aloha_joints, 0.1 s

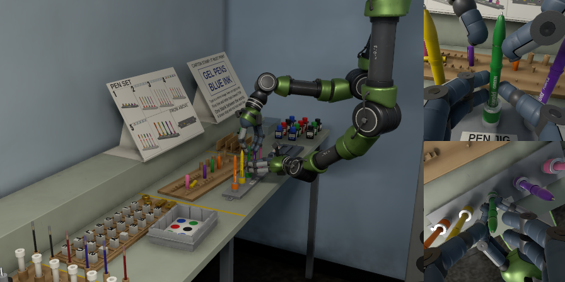R joints -28 10 86 25 -66 138, 506 50 988, 0 -1 -100, -41 -91 1, 18, tips 0 -18 145, 12 17 146, -12 17 146. L joints -26 -9 63 -30 31 120, 508 47 924, 98 -1 -18, -1 -100 0, 7, tips 0 12 146, 12 -12 147, -12 -12 146. Torso joints 831. Base. Camera -114 1621 1545, 42 -86 -30, -90 -44 0
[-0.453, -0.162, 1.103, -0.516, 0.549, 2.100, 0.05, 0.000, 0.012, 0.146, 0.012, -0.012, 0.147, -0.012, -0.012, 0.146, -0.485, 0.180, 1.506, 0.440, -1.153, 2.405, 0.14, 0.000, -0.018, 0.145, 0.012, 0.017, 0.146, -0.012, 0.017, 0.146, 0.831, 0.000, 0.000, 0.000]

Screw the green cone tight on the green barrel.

[-0.452, -0.162, 1.102, -0.517, 0.550, 2.100, 0.00, 0.000, 0.008, 0.144, 0.012, -0.009, 0.145, -0.012, -0.009, 0.145, -0.428, 0.275, 1.379, 0.674, -1.486, 1.804, 0.14, 0.000, -0.018, 0.145, 0.012, 0.017, 0.146, -0.012, 0.016, 0.146, 0.831, 0.000, 0.000, 0.000]
